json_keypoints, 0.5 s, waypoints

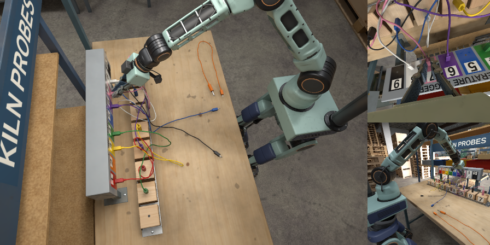R 758 -120 215, 64 0 -77, 1 100 0, 12. Base. Camera 614 405 1008, -11 -40 -91, -98 17 4
{"arm": {"points": [681.2, -119.5, 307.4, 758.2, -135.9, 215.5, 758.4, -104.0, 215.5]}, "base": [0.0, 0.0, 0.000]}

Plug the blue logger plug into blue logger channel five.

{"arm": {"points": [678.3, -118.9, 309.4, 755.2, -142.9, 217.4, 755.6, -95.8, 217.5]}, "base": [-0.4, 0.1, 0.000]}
